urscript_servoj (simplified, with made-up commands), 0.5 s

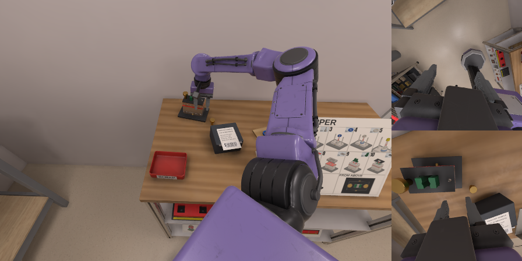R joints 139 70 18 82 -47 -82 78, 476 -556 114, 0 -1 -100, -84 -54 0, 42. L joints 170 -8 -42 81 53 -119 1, 403 427 509, 0 0 -100, 0 -100 0, 94. Torso joints 806. Base. Head -50 49. Camera 100 -60 669, 41 -50 -76, -77 -64 0
right: servoj([2.4255, 1.2235, 0.3156, 1.4234, -0.8275, -1.4232, 1.3695])
right: rq_move(141)
left: servoj([2.9627, -0.1460, -0.7271, 1.4205, 0.9277, -2.0683, 0.0144])
left: rq_move(0)
set_torso([0.806])
set_base([0.000, 0.000, 0.0000])
set_head([-0.8776, 0.8638])

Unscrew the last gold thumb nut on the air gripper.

right: servoj([2.2110, 0.8542, 0.3054, 1.0261, -0.3704, -1.4632, 2.2821])
left: servoj([2.9630, -0.1470, -0.7269, 1.4228, 0.9273, -2.0665, 0.0135])
set_head([-0.8753, 0.8638])
